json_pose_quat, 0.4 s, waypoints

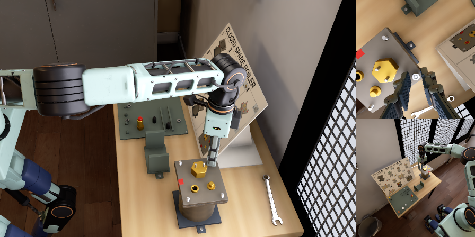R 637 -61 938, 0 -1 -100, 28 96 -1, 22. Base. Camera 458 -718 1735, 8 71 -70, 100 -7 5
{"arm": {"position": [0.637, -0.061, 0.938], "rotation": [0.002, 0.143, 0.990, -0.003], "gripper": 0.022}, "base": [0.000, 0.000, 0.000]}

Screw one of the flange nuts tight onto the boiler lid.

{"arm": {"position": [0.637, -0.060, 0.938], "rotation": [0.000, 0.048, 0.999, -0.004]}}
